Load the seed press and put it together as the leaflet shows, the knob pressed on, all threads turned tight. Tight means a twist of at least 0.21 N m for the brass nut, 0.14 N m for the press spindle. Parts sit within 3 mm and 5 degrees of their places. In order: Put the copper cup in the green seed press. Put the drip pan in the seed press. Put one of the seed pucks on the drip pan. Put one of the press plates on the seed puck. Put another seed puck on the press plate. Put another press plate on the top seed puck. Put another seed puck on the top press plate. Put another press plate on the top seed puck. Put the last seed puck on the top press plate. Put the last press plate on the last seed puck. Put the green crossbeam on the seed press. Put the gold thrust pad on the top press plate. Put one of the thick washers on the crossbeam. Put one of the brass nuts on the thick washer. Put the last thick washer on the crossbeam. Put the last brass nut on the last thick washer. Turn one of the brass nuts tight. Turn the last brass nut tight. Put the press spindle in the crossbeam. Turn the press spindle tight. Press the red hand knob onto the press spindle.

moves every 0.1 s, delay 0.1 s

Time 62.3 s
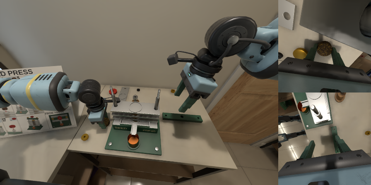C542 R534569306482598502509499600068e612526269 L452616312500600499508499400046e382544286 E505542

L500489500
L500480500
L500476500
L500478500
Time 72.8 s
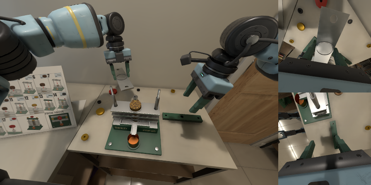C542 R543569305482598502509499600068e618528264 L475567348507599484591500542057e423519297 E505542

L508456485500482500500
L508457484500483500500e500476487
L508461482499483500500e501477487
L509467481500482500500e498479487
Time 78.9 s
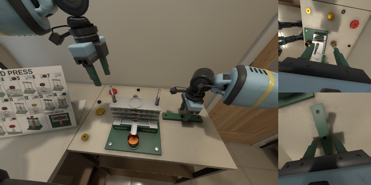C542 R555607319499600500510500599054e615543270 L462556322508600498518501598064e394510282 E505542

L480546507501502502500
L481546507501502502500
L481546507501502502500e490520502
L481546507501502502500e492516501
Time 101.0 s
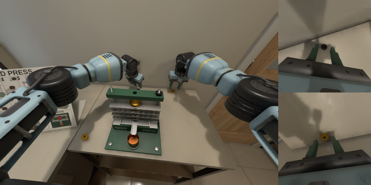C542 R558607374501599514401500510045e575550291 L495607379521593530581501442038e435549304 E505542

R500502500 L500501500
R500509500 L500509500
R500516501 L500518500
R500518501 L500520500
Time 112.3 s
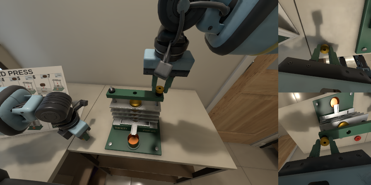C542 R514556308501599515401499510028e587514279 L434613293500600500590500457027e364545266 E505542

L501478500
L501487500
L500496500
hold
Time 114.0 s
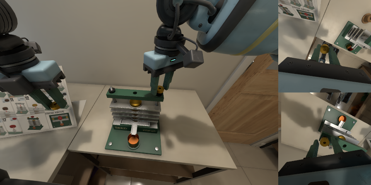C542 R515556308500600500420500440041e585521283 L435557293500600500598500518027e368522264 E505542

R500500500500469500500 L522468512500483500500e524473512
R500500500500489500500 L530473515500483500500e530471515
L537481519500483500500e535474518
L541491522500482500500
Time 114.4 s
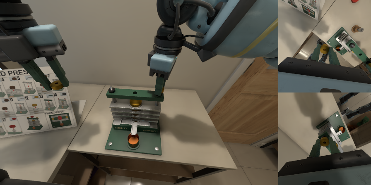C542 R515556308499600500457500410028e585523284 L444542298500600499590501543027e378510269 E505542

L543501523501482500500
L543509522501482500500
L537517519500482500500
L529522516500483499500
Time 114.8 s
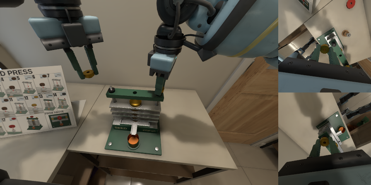C542 R515556308499600500457500410028e585523284 L463541308499600499575501566027e395503278 E505542

L518525510501486499500
L508524504501490500500
L502515501501495500500
hold
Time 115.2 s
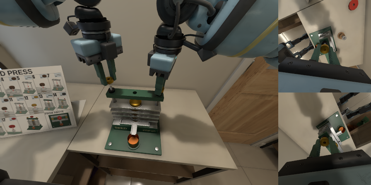C542 R515556308499600500457500410028e585523284 L472551312499600500559501581027e402504283 E505542

L500500500
hold
L500500500
L500502500499500500500
L500504500
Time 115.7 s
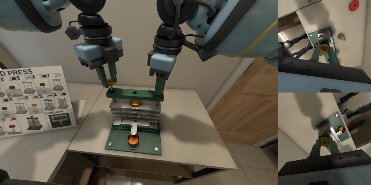C542 R515556308499600500457500410028e585523284 L472552312499600500558500581027e402505283 E505542

L499504500
L499502500
L500502500
L501502500
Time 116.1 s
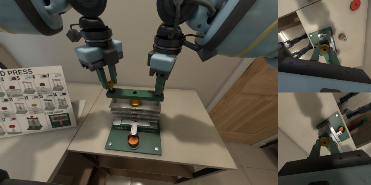C542 R515556308499600500457500410028e585523284 L472554312499600499558501581027e402506284 E505542

L501502501
L500502501
L500502501
L500503500
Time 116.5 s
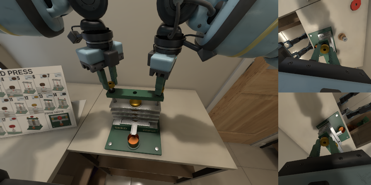C542 R515556308499600500457500410028e585523284 L472555313499600499558501581027e402506284 E505542

L500504500
L500504500
hold
hold
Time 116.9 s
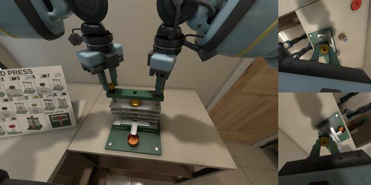C542 R515556308499600501457500410028e585523284 L472556312499600499558501581027e401507284 E505542

R500500500500522500500 L501501500500521500500
R500500500500544500500 L500501500500543499500
R500500500500552500500e501489495 L500501500500552499500e498513507
R499500500500552500500 L500501500500553500500
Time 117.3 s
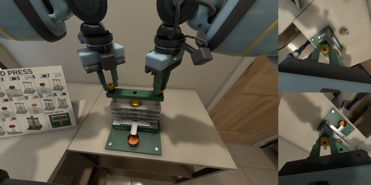C542 R515556308499600500423500436028e585522283 L472556312499600499586501551027e401509286 E505542

R499500500500552500500 L500501500500553500500e499511506
R499500500500552500500 L500501500500553499500
R499500500500553500500e499488495 L500501500500553499500
R499500500500553500500 L500501500500552500500e501510505
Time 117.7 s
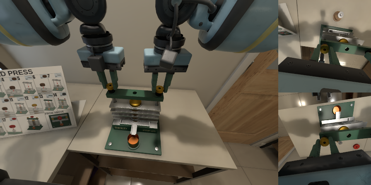C542 R514556308500600501400500509028e585517281 L471556313500600500597500474027e400515288 E505542

R499500500500553500500 L500501501499552500500
R499501500500552500500e500488494 L500501501499553500500
R500501501500552500500 L500501501500553500500
R500501501500552500490 L500501501500552499500e500510504
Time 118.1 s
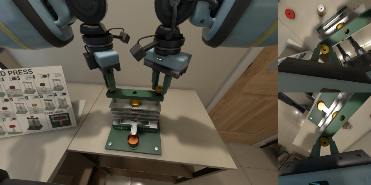C542 R514556308500600500437499577027e585512279 L471556313499600500549500413027e401519291 E505542

R500500501500552500500e499486492 L500501501500552500500
R500500501500553500500 L500501501500553500500e500503501
R500500501500553500500 L500501501500553500500e500500500
R500500501500552500500 L500501501500552500500e500502501
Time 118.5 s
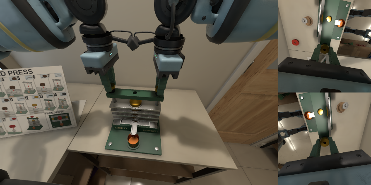C542 R514556308499600500511500599027e584506276 L472556313500600500473500404027e401522292 E505542

R500500501500552500500 L500501501500552500500e500497499
R501500500500553500500 L500501501500553500500e500498499
R501500500500553500500 L500501501500552500500e501502501
R500500500500552500500 L500501501500552500500e500500500
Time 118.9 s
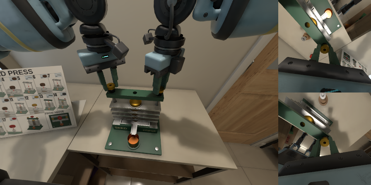C542 R514556308499600500578500562027e583500272 L472556313500600500413500451027e401522292 E505542

R500500500500551500500 L500501501500552500500e500500500
R500500500500550500500e495490492 L500501501500551500500e501503502
R500500500500550500500e497494495 L501501501500550500500e500498499
R500500500500550500500e500498499 L501501501500550500500
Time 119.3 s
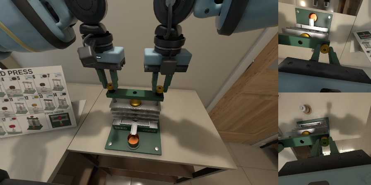C542 R514556308499600500600501490027e580494268 L471556313499600499404500526027e401523292 E505542

R500500500500550500500e501500501 L501501501500550500500
R500500500500549500500e501501501 L501501501500549500500
R500500500500535500500 L501501501500535499500
R500500500500515500500 L501501501500515499500
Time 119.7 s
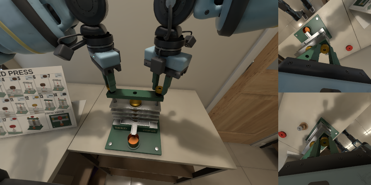C542 R515557308500600501568501427027e580494268 L472557313499600500445500583027e402524293 E505542

hold
hold
R500500500500499500514 L501501501500499500514
hold
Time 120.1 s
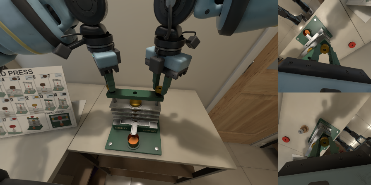C542 R515557308500600501563501422027e580494267 L472557313499600500451500587027e402525294 E505542

R500500500500500500500
hold
hold
hold
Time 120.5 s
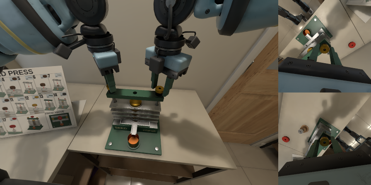C542 R515557308500600501563501422041e580494267 L472557313499600500451500587040e402525294 E505542

R500500500500493500500e503507505 L500500500500493500500
R499500500500474500500e511525517 L500500499500474500500e498494497
R500501500500457500500e512530520 L500500500500457500500
R501501501500450500500 L500500501500449500500
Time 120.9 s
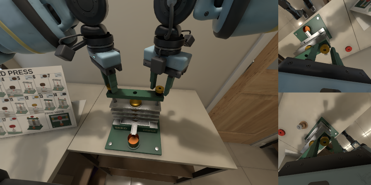C542 R514556308499600501581501442041e582498271 L472557313500600500430500571041e402524293 E505542

R500500500500448500500 L500500500500448500500e498489495
R499500500500448500500 L499500499500448500500
R499500500500448500500 L499499500500448500500
R500501500500448500500 L500500500500448500500e500489495
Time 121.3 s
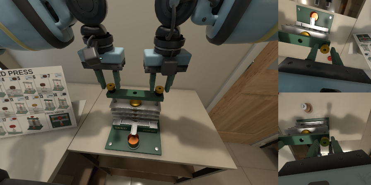C542 R514557308499600501599501516041e585507276 L472557313500600500400500500041e401520291 E505542

R500500500500448500500e501508504 L500500500500448500500
R500500500500448500500 L500500500500448500500
R499500499500448500500e500508504 L500500500500448500500e501489495
R500501500500448500500 L500500500500448500500
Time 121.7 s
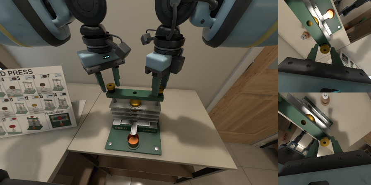C542 R514556308499600500558500581041e585512278 L472557313500600500429500430041e400515289 E505542

R500500500500448500500 L500499500500449501500
R500500500500448500500 L500500500500448500500e501488494
R500500500500449500500 L500501500500448500500
R500500499500449500500 L499500500500448500500e501487492
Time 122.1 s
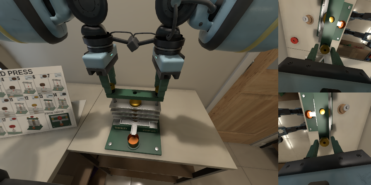C542 R514556308499600501484499599041e585517281 L472557313500600500500500400041e401511286 E505542

R500501500500448500500e499509504 L500500500500449500500
R500500500500448500500e500500500 L500499500500449500500
R500499500500448500500e500497499 L500500499500448500500
R500500499500448500500 L500501499500448500500e500498499
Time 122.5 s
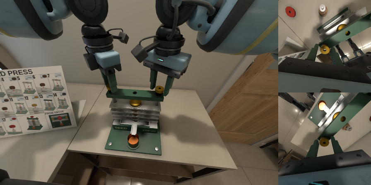C542 R514556308499600500419499558041e585520282 L472557313500600499570500429041e401505283 E505542

R500500500500448500500e500504501 L500500500500448500500e499504502
R500501501500448500500e500499499 L500500501500448500500e500503502
R500500500500449500500e500496498 L500499500500448500500e500500500
R500499499501448500500 L500500499500448500500e500500500
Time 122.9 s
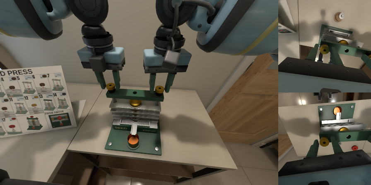C542 R514556308499600500401499484041e585520282 L472557312500600500600500499041e402504283 E505542

R501500500500454500500 L500500500500455500500
R501500501500474500500 L500500501500474500500
R500501500
hold
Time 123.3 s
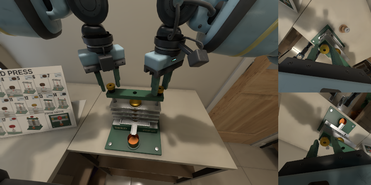C542 R515556308499600501423500437041e585522283 L472557313500600499587501550041e402503282 E505542

R500500500500500500478 L500500499500500500478
R500500500
hold
hold
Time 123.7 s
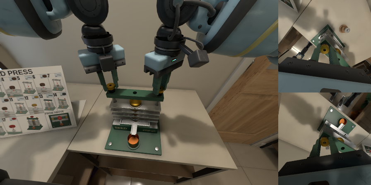C542 R514556308499600501423500437027e585522283 L472557312500600499587501550027e402503282 E505542

R500500500500507500500 L500500500500507500500e499506504
R500500500500526500500 L500500500500527500500e497516510
R500500500500544500500 L500500500500544500500
R500500500500551500500e500488495 L500500500500550500500
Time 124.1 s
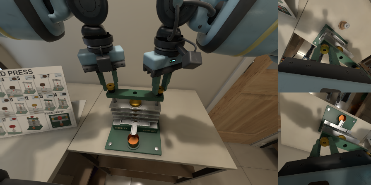C542 R514557308499600501409500459027e585521283 L472557312499600499597501525027e401507284 E505542

R499500500500552500500 L500500501500552500500
R499500500500552500500e500487494 L500500501500552499500e499511506
R499500500500552500500 L500500501500552499500e499506503
R499500500500552500500 L500500501500552500500
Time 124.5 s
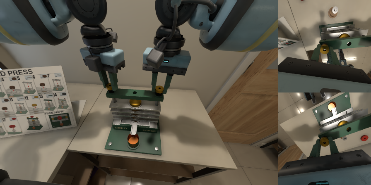C542 R514557308500600501406499535027e585516280 L471557313499600500586500450027e400513288 E505542

R499500500500552500500 L500500501500552500500e500508504
R499500500500552500500 L500500501500552499500
R499500500500552501500e499485492 L500500501500552500500
R499500500500552501500 L500500501500552500500
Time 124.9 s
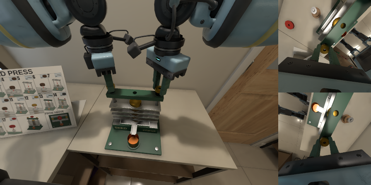C542 R514557308500600501459499591027e585511278 L471557313499600500525500403027e400516289 E505542

R499500500500552500500 L500500501499552500500e501508504
R499500501500552500500 L500500501499552500500
R499500501500552500500 L500499501500552500500
R500500501500552500500e496485490 L501499501500552500500e502504504
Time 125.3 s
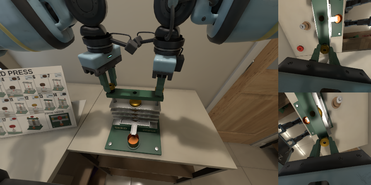C542 R514557308500600500535500593027e584505275 L471557313499600500450500414027e401521291 E505542

R500500501500552500500 L501499501499552500500
R500500501500552500500 L501500501500552500500e500497499
R500499501501551500500 L501500501500551500500e499493497
R500499501501550500500 L500500501500550500500
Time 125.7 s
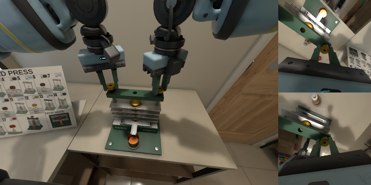C542 R514557308500600500591500541027e582499271 L472557313499600500403499475027e401522292 E505542

R500499501500550500500e498494496 L500500501500550500500e500499499
R500499501500550500500e501500500 L501500501500550500500e500497499
R500499501500549500500e500499499 L501500501500549500500
R500499501500549500500e500500499 L501499501500550500500
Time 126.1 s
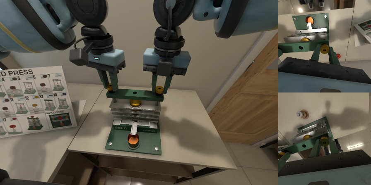C542 R514557308500600500595500468027e581496269 L472557313499600500412500547027e401522292 E505542

R500499500501547500500 L501499501500548500500
R500499500500531500500 L501499501500531500500
R500499500500512500500
hold
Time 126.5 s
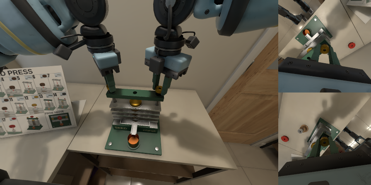C542 R514557308500600500563501423027e580494268 L472557313499600500450500587027e402525294 E505542

hold
R500499500500500500514 L501499501500500500514
hold
L500500500
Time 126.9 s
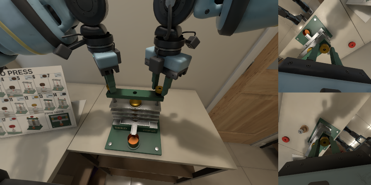C542 R514556308500600501563501422039e580494267 L472557313499600500451500587041e402525294 E505542

hold
R500501500500490500500e507512509 L500501499500490500500e498496498
R500501500500469500500e513530521 L500500499500469500500
R501501501500454500500 L500500500500454500500
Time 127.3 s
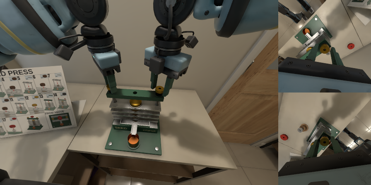C542 R514557308500600501572501431041e581496269 L472557313499600500441500580041e402525294 E505542

R501501501500449500500 L500500501500449500500e497490495
R499499500500448500500 L500500500500448500500
R499500499500448500500 L500500500500448500500
R500501500500449500500 L500500500500448500500e499490495
